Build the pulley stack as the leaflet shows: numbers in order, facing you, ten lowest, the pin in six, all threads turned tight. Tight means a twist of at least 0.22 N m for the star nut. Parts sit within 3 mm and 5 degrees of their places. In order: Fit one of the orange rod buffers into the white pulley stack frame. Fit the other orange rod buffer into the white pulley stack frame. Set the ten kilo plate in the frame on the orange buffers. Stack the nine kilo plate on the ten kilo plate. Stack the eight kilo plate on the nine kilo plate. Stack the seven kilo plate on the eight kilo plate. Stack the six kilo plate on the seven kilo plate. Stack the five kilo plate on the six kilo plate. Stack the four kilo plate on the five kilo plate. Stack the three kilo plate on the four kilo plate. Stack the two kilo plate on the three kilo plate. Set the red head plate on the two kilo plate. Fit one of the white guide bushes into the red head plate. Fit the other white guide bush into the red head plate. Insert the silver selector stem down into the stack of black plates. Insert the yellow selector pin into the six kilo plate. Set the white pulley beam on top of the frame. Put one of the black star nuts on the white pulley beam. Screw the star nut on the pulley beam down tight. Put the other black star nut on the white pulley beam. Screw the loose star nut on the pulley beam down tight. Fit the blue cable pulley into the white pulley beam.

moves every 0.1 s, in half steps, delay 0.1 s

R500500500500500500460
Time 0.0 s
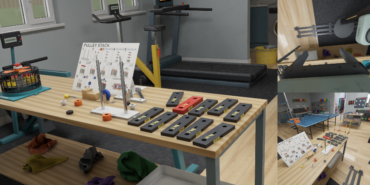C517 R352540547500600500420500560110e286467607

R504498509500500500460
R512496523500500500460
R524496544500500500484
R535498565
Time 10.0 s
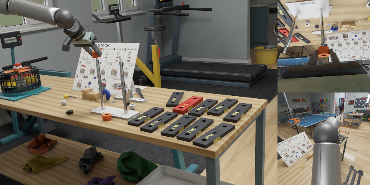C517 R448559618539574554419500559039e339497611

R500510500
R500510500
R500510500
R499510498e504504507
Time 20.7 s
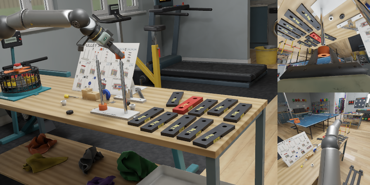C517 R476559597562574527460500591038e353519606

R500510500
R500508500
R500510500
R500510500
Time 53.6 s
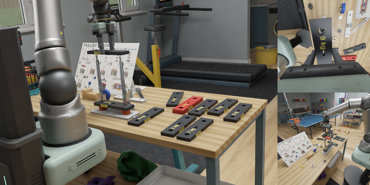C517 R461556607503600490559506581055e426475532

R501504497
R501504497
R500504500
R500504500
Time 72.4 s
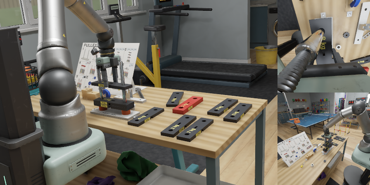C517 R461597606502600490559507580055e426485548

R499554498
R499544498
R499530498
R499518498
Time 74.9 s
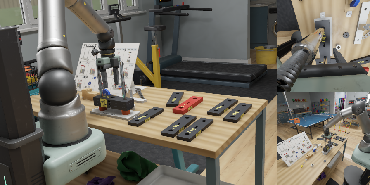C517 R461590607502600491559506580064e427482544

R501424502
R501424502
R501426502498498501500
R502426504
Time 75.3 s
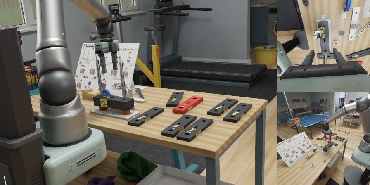C517 R462575607502600491559506581064e427478538

R502424504
R501424502
R506428499500498500500
R531440478500486500500
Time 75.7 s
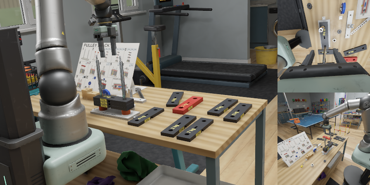C517 R462558608501600491558507581064e428475533

R560454454501470497500
R580474435502456499500
R589494428502448499500
R595506426502448499500
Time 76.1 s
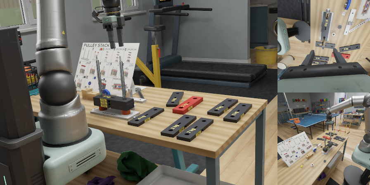C517 R478550595505600493531505595064e435470521

R594514424502450499500
R592522425502454499500
R590528426501456497500
R588532427499458498500
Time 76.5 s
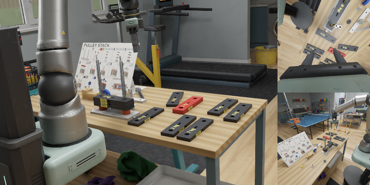C517 R496554580507600497500503600064e439468515

R587538427500458500500
R588544429503458501500
R584550431502458499500e528508520
R581556435500460500500
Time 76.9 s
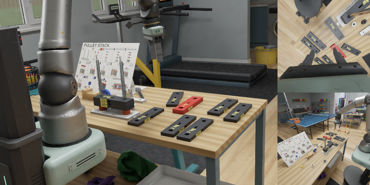C517 R516563564507600500469502595064e444468513

R576564437500460500500
R574572438502458499500
R568580444502456499500
R560590450501458502500
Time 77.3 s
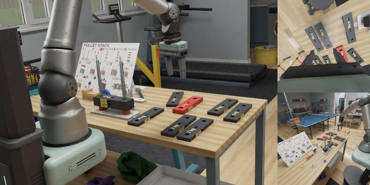C517 R534580550506600504438501578064e458473522

R552596456501462502500
R541600466500470500500
R529600474500480500500
R517588485500488500500
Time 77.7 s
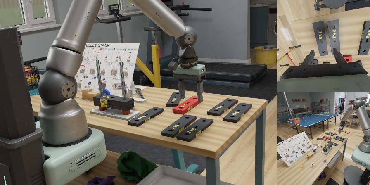C517 R543602542504600505422500562064e475482527

R509572491502492499500
R504548498
R502528499
R500512500
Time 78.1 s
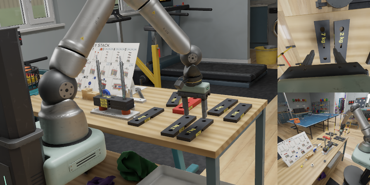C517 R545614540504600506419500559064e483488528

hold
R500500500
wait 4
R500516500
R499534503
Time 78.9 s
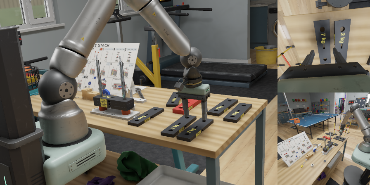C517 R545614540504600506420500559064e484488528

R501546502e521526519
R500546500e522526518
R500538500499500498500e520520508
R500526500
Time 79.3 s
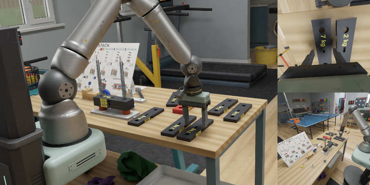C517 R544623541504600506420500559064e487493531

R498514501
hold
hold
hold
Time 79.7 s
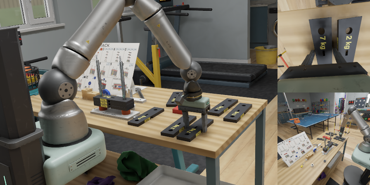C517 R544627541505600505420501559064e489495532

R500500500500500500460
R500500500500500500460
R500500500500500500460
R500500500500500500490
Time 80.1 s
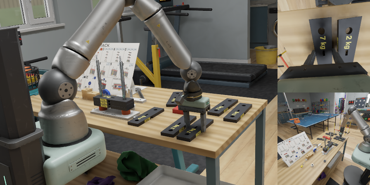C517 R544627541505600505420500559055e489494532

R500490500500500500490
R500474500500500500490
R502460499
R502456499
R502460499
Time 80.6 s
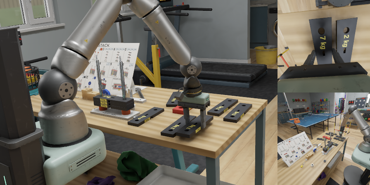C517 R545621541504600505420500559055e486491531

hold
R500490500
hold
hold
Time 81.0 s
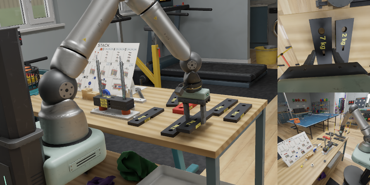C517 R545619541504600505420500559055e485490530

R498476501
R496454502
R488428508
R483410515500502500500
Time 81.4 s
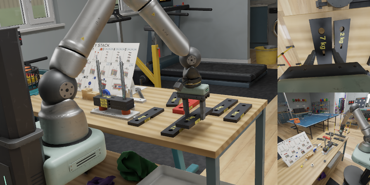C517 R544613541504600505420500559055e482488529

R471398523500506500500
R462396530500512500500
R452400538500520500500
R446406545499526498500
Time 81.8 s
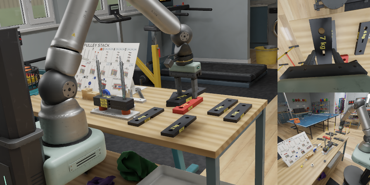C517 R536589548505600504426501567055e464476524

R441412547499530498500
R436416550500534500500
R435420553500538500500
R432424556499538498500
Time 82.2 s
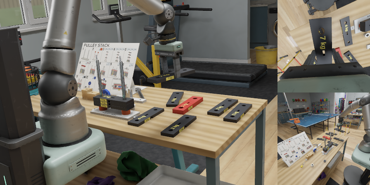C517 R522572558506600502445502584055e449470517

R429430558499536498500
R425434560500536500500
R423438561500536500500
R422442564499538498500
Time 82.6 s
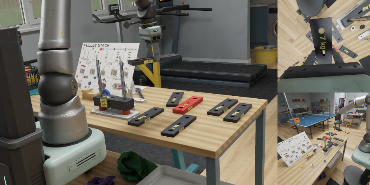C517 R506558571507600499471503596055e442468512

R420446565499538498500
R420450565500540500500
R417458566498542501500e477506525
R415466567498544501500e474508533
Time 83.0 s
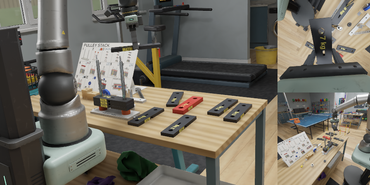C517 R491549583507600496498504600055e439468512

R412474569498546501500
R416484565500550500500
R421500562498552501500
R429516556498550501500
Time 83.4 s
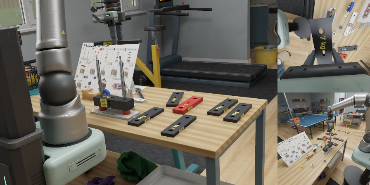C517 R470546600504600491539506592055e432471523

R447532542500540500500
R462542528500526500500
R482536513500514500500
R496522504
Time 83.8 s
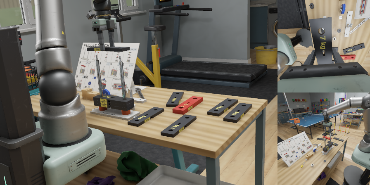C517 R461555607502599490559507581055e429474530

R500506500
hold
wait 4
R499496498
R499500498
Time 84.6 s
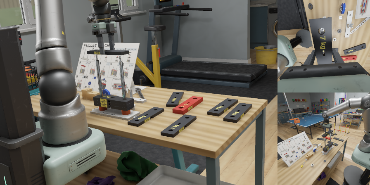C517 R461556607502600490559506581055e428474531

R500504500
R502504499498500501500
R502504499
R500504500
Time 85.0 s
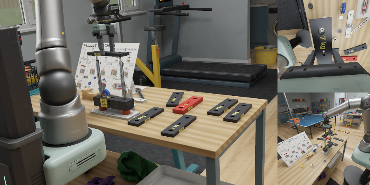C517 R461559607502599490559507581055e429475532

R500504500
R500502500
R499502498
R499504498
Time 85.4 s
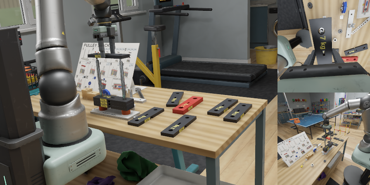C517 R461561607502599490559507581055e428475532

R499504498
R500504500
R500504500
R500504500
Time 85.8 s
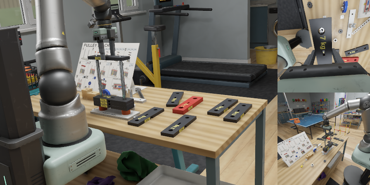C517 R461563607502599490559507581055e428475533

R500504500
R500504500
R500502500
hold
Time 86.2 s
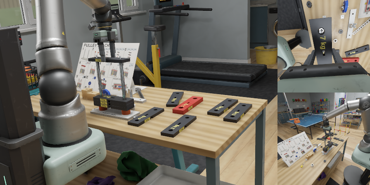C517 R461565607502599490559507580055e428476534

hold
hold
R499510498502500499500
R496528497
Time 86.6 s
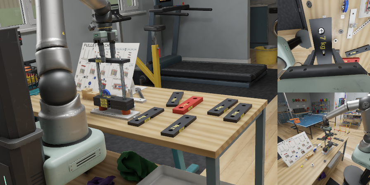C517 R461567607502600490559507580055e428476534

R496546497
R499558498
R499564498e491518531
R499566498
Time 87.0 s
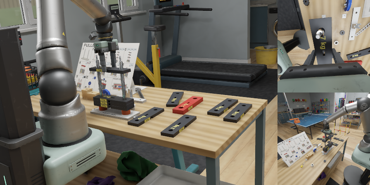C517 R461578606502600491559506580055e428478537

R499566498
R499564498
R499564498
R499562498
